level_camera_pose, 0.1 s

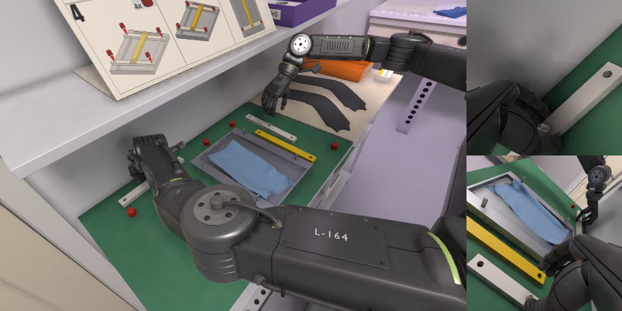R 125 437 671, 0 100 -1, -73 0 -68, 39, tips 12 13 104, 18 64 105, 3 65 105, -11 65 102, -23 66 91. L -264 510 453, 0 100 0, 74 0 -67, 20, tips 13 -23 105, 18 -55 105, 3 -55 105, -11 -54 102, -23 -52 92. Base. Camera 522, -4 69 72, 100 6 0
R531609418500600499427500432039t500500500i500500500m500500500r500500500l500500500 L434627363500600500574500433020t500500500i500500500m500500500r500500500l500500500 B500500500

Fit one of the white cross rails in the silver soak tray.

R531609418500600499427500432038 L435627364500600500574500433005t501490498i500506498m500502500r500502500
